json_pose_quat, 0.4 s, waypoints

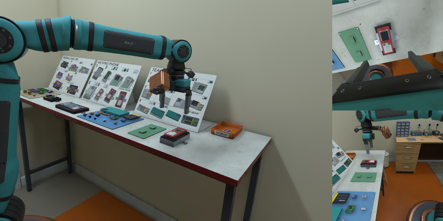R 679 107 152, 0 0 -100, 63 -78 0, 110. Base. Camera 411 -744 392, 26 93 -27, 97 -25 6
{"arm": {"position": [0.679, 0.107, 0.152], "rotation": [0.000, -0.942, -0.334, 0.000], "gripper": 0.110}, "base": [0.000, 0.000, 0.000]}

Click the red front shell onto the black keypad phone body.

{"arm": {"position": [0.672, 0.102, 0.166], "rotation": [-0.001, -0.943, -0.334, -0.001]}}
